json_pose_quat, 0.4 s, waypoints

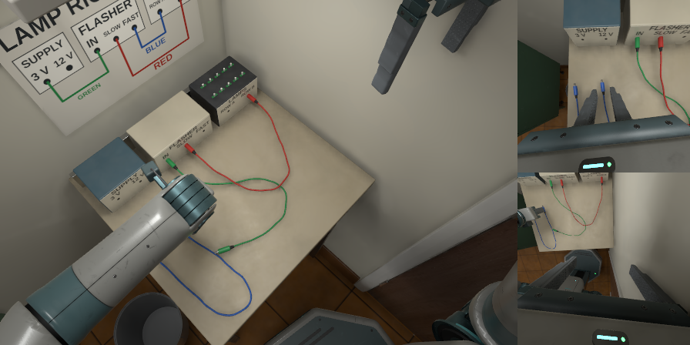R 458 -249 440, 0 0 -100, 0 -100 0, 128. L 592 147 70, 33 11 -94, 33 -94 0, 30. Base. Camera 285 141 813, 37 -25 -90, -56 -83 1
{"right": {"position": [0.458, -0.249, 0.440], "rotation": [0.001, 1.000, 0.000, -0.001], "gripper": 0.128}, "left": {"position": [0.592, 0.147, 0.070], "rotation": [0.028, -0.970, -0.167, -0.175], "gripper": 0.030}, "base": [0.000, 0.000, 0.000]}

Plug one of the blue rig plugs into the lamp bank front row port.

{"right": {"position": [0.459, -0.249, 0.440], "rotation": [0.000, 1.000, 0.000, 0.000]}, "left": {"position": [0.603, 0.154, 0.012], "rotation": [0.029, -0.972, -0.161, -0.169]}}
